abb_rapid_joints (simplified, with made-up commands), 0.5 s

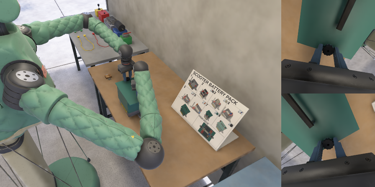R joints 62 46 -72 122 -109 97 2, 636 -148 173, 1 0 -100, 94 -35 1, 31. L joints 80 38 -93 119 -102 86 -1, 635 61 175, 1 0 -100, -99 -14 -1, 31. Torso joints 811. Base. Camera 223 -990 1018, 33 68 -66, 90 -44 -1
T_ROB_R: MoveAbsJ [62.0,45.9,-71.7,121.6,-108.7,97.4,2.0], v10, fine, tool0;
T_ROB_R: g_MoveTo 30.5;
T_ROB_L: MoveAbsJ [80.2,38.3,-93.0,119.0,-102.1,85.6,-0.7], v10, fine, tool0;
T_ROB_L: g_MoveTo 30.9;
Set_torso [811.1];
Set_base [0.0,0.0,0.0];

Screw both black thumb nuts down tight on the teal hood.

T_ROB_R: MoveAbsJ [56.5,44.3,-65.2,121.5,-110.9,102.0,64.8], v60, fine, tool0;
T_ROB_R: g_MoveTo 19.7;
T_ROB_L: MoveAbsJ [83.1,38.3,-96.5,119.2,-100.6,82.9,-65.0], v30, fine, tool0;
T_ROB_L: g_MoveTo 19.8;
